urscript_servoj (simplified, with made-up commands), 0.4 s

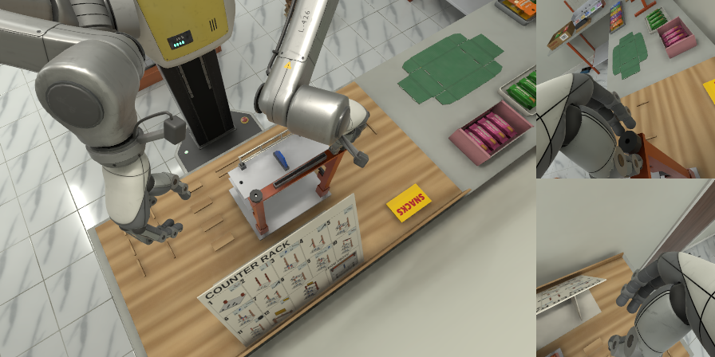R joints 136 69 -119 112 104 -74 120, 633 -253 1244, 2 33 -94, 53 -81 -27, 37, tips 14 24 134, 26 77 136, 7 78 135, -11 43 71. L joints 125 29 -119 84 125 -97 164, 646 114 1132, 1 0 -100, 27 -96 0, 32, tips 15 -27 134, 26 -75 136, 7 -75 136, -11 -44 71. Torso joints 731. Base. Camera 832 -191 1701, -33 19 -92, 54 84 -2
right: servoj([2.3658, 1.1968, -2.0743, 1.9509, 1.8110, -1.2927, 2.0955])
right: rq_move(163)
right: set_thumb([0.014, 0.024, 0.134])
right: set_index([0.026, 0.077, 0.136])
right: set_middle([0.007, 0.078, 0.135])
right: set_ring([-0.011, 0.043, 0.071])
left: servoj([2.1812, 0.4998, -2.0688, 1.4717, 2.1895, -1.6909, 2.8586])
left: rq_move(175)
left: set_thumb([0.015, -0.027, 0.134])
left: set_index([0.026, -0.075, 0.136])
left: set_middle([0.007, -0.075, 0.136])
left: set_ring([-0.011, -0.044, 0.071])
set_torso([0.731])
set_base([0.000, 0.000, 0.0000])

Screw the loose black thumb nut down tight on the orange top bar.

right: servoj([2.3659, 1.1977, -2.0743, 1.9521, 1.8111, -1.2922, 2.0958])
right: set_index([0.026, 0.077, 0.135])
right: set_middle([0.007, 0.077, 0.135])
left: servoj([2.1548, 0.4577, -2.0825, 1.3310, 2.3298, -1.7702, 2.9880])
left: set_thumb([0.014, -0.026, 0.134])
set_base([0.000, 0.000, -0.0003])
